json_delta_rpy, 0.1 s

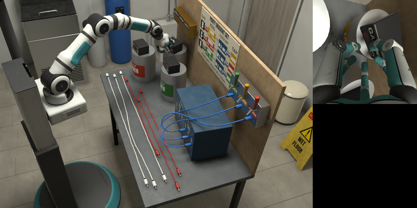R 847 166 278, 52 18 -84, 42 -91 6, 44, tips 0 -29 147, 27 -9 146, 18 26 147, -17 23 147, -28 -9 146. Base. Camera -190 -1344 1452, 39 62 -68, 85 -53 0

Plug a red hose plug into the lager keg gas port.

{"arm": {"position": {"x": 0.3, "y": -0.1, "z": -0.3}, "grip": 0.32, "middle": {"middle_x": -0.1, "middle_y": -1.8, "middle_z": -0.7}}}
